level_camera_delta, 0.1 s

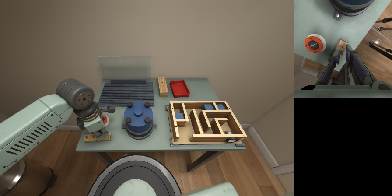R -193 476 217, 0 100 0, 51 0 -86, 16. Base. Head -14 49. Camera 543, 0 75 66, 100 0 0

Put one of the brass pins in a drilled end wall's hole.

R500506502 B500500500 E500500
